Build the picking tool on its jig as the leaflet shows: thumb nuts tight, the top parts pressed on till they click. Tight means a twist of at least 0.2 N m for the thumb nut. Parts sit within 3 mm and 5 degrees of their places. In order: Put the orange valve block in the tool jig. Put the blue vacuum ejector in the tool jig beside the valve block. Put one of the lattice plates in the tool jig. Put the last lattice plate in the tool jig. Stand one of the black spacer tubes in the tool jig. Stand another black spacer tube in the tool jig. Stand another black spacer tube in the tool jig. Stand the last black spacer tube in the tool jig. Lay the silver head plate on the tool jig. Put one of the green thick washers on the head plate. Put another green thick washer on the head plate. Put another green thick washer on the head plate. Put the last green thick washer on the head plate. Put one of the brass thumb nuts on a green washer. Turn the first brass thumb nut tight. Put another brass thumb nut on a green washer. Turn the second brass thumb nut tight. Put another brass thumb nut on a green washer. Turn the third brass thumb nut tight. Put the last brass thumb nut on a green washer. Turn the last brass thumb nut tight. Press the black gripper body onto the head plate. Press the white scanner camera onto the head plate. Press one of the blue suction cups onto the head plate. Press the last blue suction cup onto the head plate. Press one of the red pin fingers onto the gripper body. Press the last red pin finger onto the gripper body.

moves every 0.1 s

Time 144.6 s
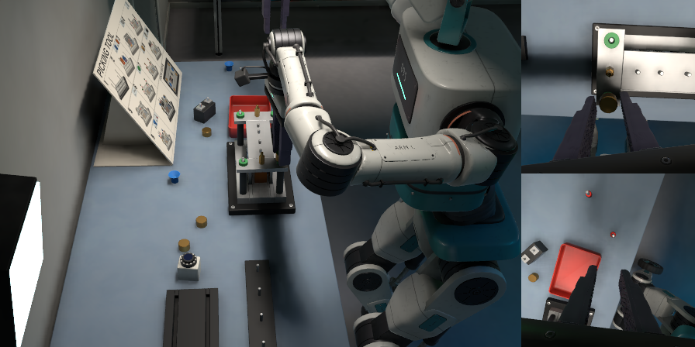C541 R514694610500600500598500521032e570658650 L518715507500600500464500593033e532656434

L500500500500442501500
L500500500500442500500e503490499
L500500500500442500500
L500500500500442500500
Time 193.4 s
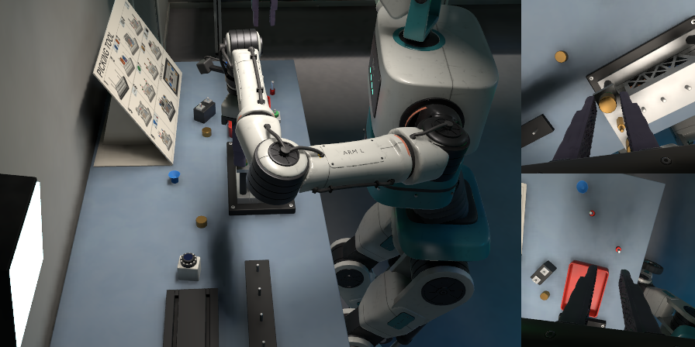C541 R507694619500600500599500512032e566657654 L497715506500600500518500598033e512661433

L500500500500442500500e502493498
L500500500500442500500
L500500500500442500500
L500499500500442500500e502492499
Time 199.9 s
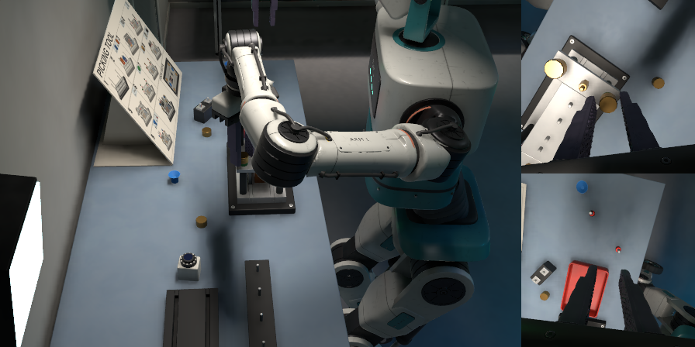C541 R507694619500600500599500512032e566658654 L497715505500600500441499419033e515652433

L500499500500442500500
L500500500501442500500e503491500
L500500500500442500500
L500500500500442500500
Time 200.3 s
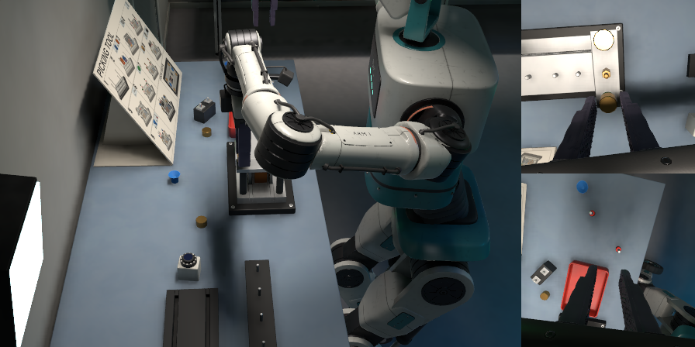C541 R507694619500600500599500513032e566658654 L497715506500600499526500403033e516648433

L500500500500446500466e504490500
L500500500500467500500
L500499500501489500500
L500500500
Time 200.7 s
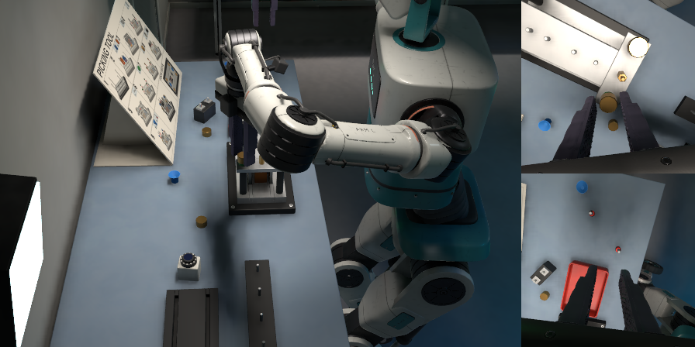C541 R507694619500600500599500512032e566658654 L497715505500600500562500422024e517645433

L500500500500500500500
hold
hold
hold
L500501500500525500500
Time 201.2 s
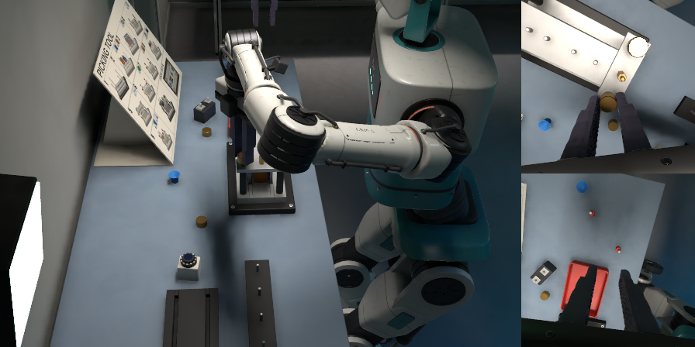C541 R507694619500600500599500512032e566658654 L497715505500600500562500422024e517645433

L500501500500550500500
L500501500500557500500e497508500
L500501500500558500500
L500501500500558500500
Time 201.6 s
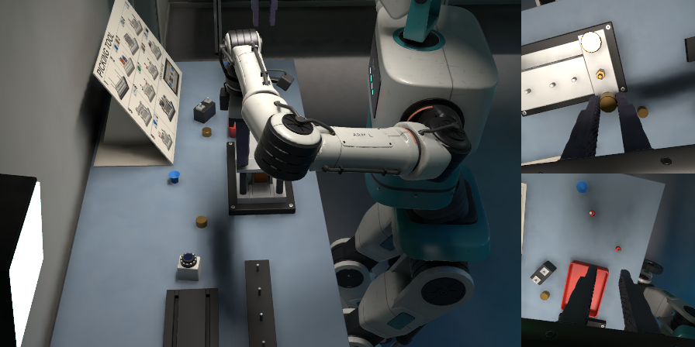C541 R507694619500600500599500512032e566658654 L497715505500600500496500400024e516649433

L500501500500558500500e497509500
L500501500500558500500
L500501500500558500500
L500501500500558500500e498507501
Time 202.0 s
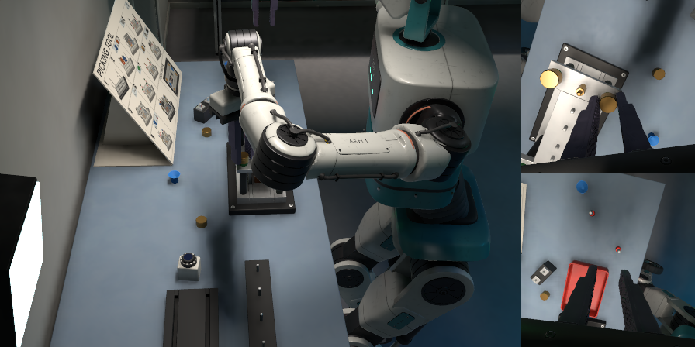C541 R507694619500600500599500512032e566658654 L497715505500600500420500440024e514653432

L500501500500558500500
L500501500500559500500
L500501500500559500500e498507501
L500501500500558500500
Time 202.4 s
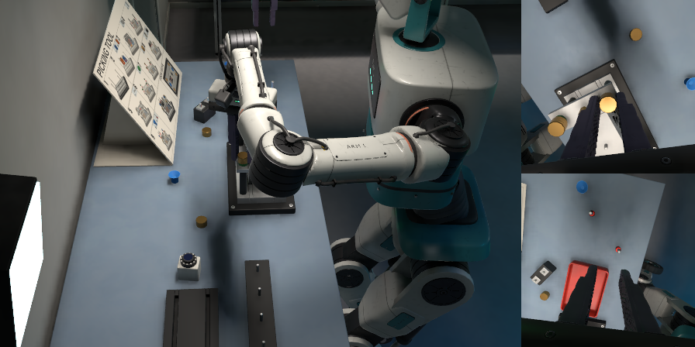C541 R507694619500600500599500512032e566658654 L497715505500600500407500537024e514657433

L500501500500558500500
L500501500500558500500e498506502
L500501500500558500500
L500501500500558500500
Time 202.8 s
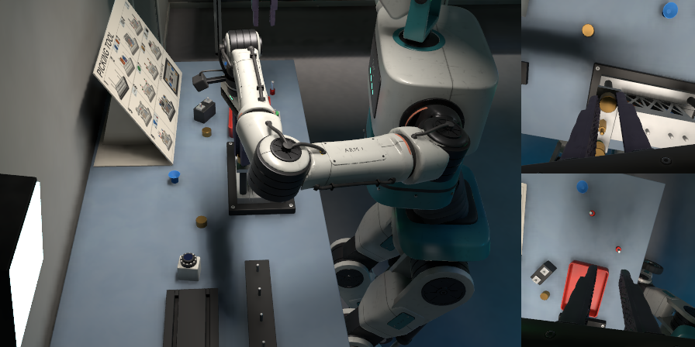C541 R507694619500600500599500513032e566658654 L497715505500600500470500595024e513660433

L500500500500558500500e499504501
L500500500500558500500
L500500500500558500500
L500500500500558500500
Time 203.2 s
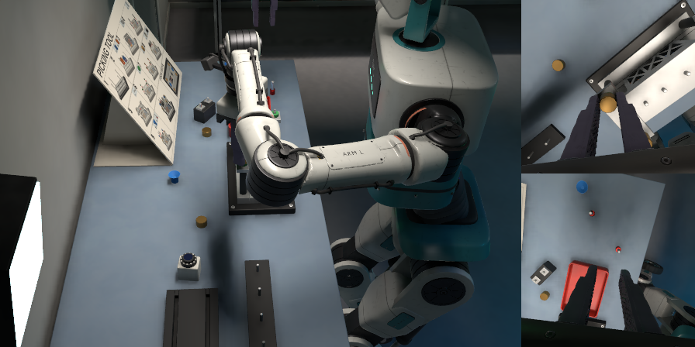C541 R507694619500600500599500512032e566658654 L497715505500600500546500589024e512663433

L500500500500554500510e499503502
L500500500500534500500
hold
hold
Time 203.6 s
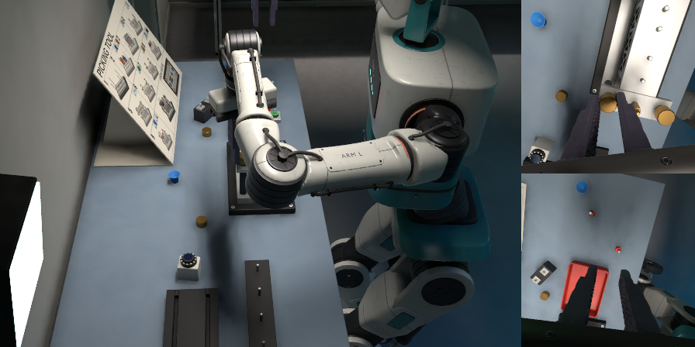C541 R507694619500600500599500512032e566658654 L497715505500600500590500544024e512664434

hold
hold
L500500500500496500500
L500500500500475500500
